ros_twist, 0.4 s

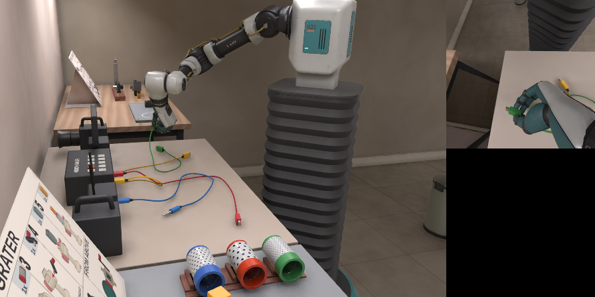R 208 -553 91, -23 -69 -69, -42 71 -57, 7, tips 14 35 124, 23 57 125, 6 57 125, -10 43 56, -22 42 51. Base. Camera 1486 233 503, -88 -35 -32, -38 92 4

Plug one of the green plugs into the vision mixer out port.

twist: {linear: {x: 0.006, y: 0.006, z: 0.002}, angular: {x: -0.01, y: 0.01, z: 0.00}}
gripper: {position: 0.000}
thumb: {thumb_x: 0.000, thumb_y: 0.000, thumb_z: 0.000}
index: {index_x: 0.000, index_y: 0.000, index_z: 0.000}
middle: {middle_x: 0.000, middle_y: 0.000, middle_z: 0.000}
ring: {ring_x: 0.000, ring_y: 0.000, ring_z: 0.000}
little: {little_x: 0.000, little_y: 0.000, little_z: 0.000}
cmd_vel: {linear: {x: 0.001, y: 0.003}, angular: {z: 0.003}}
